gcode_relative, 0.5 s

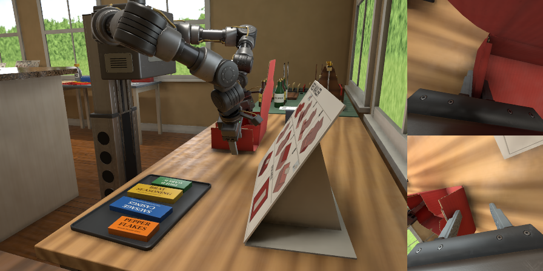R 501 -241 853, 2 55 -84, -2 -84 -55, 64. L 503 147 825, 31 -1 -95, -3 -100 0, 12. Base. Camera 686 -1198 1146, -29 92 -26, 96 29 -3

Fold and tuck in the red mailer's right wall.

T1 G91 G1 X0.5 Y60.3 Z25.5 A5.1 B-4.3 C-3.9 S70.1
